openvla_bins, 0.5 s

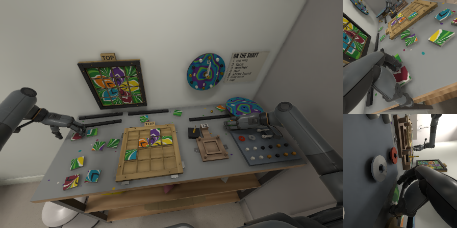R 338 54 707, -25 5 97, -96 11 -26, 59, tips 17 9 124, 27 85 125, 6 84 125, -13 40 67. L -504 105 648, -1 73 68, -96 18 -20, 85, tips 17 4 124, 28 -97 125, 6 -98 125, -13 -40 67. Base. Camera 548, 0 -72 -69

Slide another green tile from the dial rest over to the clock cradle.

128 128 134 128 128 128 158 129 127 128 128 128 128 128 128 128 128 128 128 128 133 133 130 128 128 225 128 128 128 128 128 128 128 128 128 128 128 128 128 128 128
